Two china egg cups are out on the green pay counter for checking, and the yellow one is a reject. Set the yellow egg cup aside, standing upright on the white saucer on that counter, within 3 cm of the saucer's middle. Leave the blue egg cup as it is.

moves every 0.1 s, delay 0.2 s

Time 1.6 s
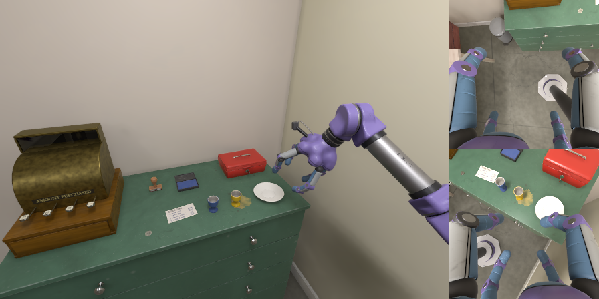C527 R560603403458586529591540511104t500433679i557500679m500557679r443500679 L385569274480595524547488587196t500610679i610500679m500390679r390500679

R466534525493509511500t500502500i492500499m500492499r508500499
R465534526493509510500t500501500i499500500m500499500r501500500
R466533526492509509500t500506499i496500499m500496499r504500499
R468532525492509507500t500504500i503500500m500503500r497500500
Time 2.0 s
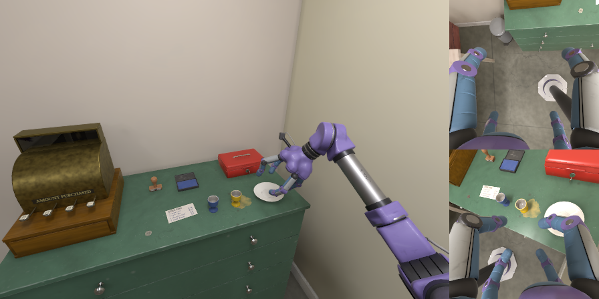C527 R545618413447581526583556495093t500439679i552500678m500552678r448500678 L385569274480595524547488587196t500610679i610500679m500390679r390500679

R470529523493508506500t500502500i499500500m500499500r501500500
R475524518495507504500t500502501i503500501m500503501r497500501
R481518514496505503500
R487512509497503501500t500501500
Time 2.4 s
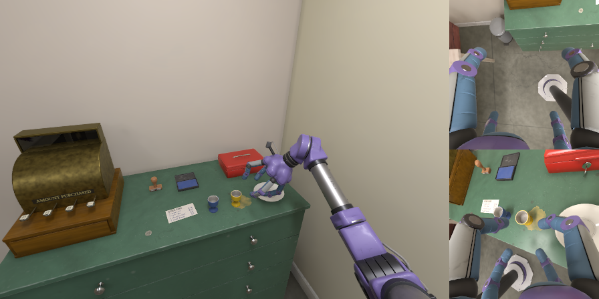C527 R530632424441577523574563477089t500444679i553500679m500553679r448500679 L385569274480595524547488587196t500610679i610500679m500390679r390500679

R494506505499502500500i501500500
R498502501
hold
hold
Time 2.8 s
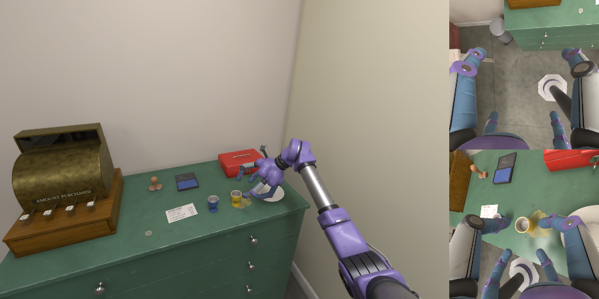C527 R527635427440577522572564473089t500445679i554500679m500554679r446500679 L385569274480595524547488587196t500610679i610500679m500390679r390500679

hold
R497504501t500511500i489500500m500494500r506500500
R492509503
R484517505t500505500i495500500
R479523506t500503500i496500500m500494500r506500500
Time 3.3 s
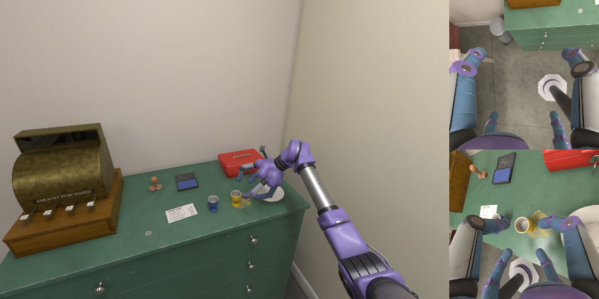C527 R525637427441577523572564473077t500453679i547500679m500550679r450500679 L385569274480595524547488587196t500610679i610500679m500390679r390500679

R479526506t500501500m500498500r502500500
R481524507t500505499i493500498m500495498r505500498
R485519505t500501500i499500500m500499500r501500500
R489513504t500503499i496500499m500495499r505500499
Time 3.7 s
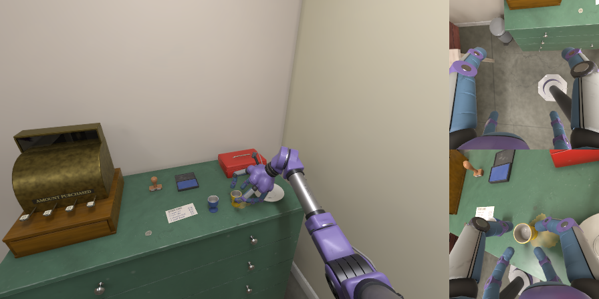C527 R518646429440577522572564473071t500456679i544500679m500546679r454500679 L385569274480595524547488587196t500610679i610500679m500390679r390500679

R495507502t500499501i502500501m500499501r501500501
R497503501
R499501500
Rt500499500
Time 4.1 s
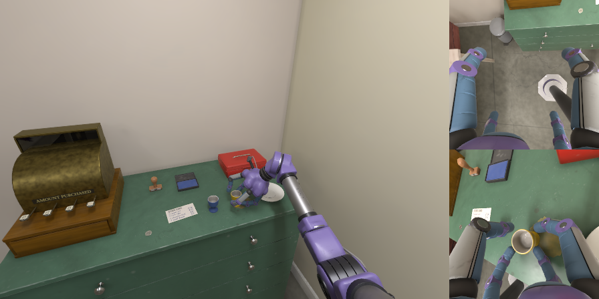C527 R514651431440577522572564473066t500457679i542500679m500543679r457500679 L385569274480595524547488587196t500610679i610500679m500390679r390500679

Ri501500500
hold
Rt500507500i494500500m500494500r506500500
Rt500513500i488500500m500488500r512500500
Rt500513500i487500500m500487500r513500500
Rt500503499i496500499m500495499r505500499
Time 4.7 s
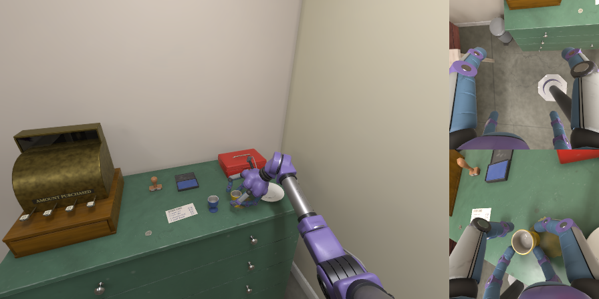C527 R514651431441577523572564473057t500462679i539500679m500539679r461500679 L385569274480595524547488587196t500610679i610500679m500390679r390500679

Rt500502498i496500497m500495497r504500497
hold
Rt500506498i494500498m500493497r506500498
Rm500493498
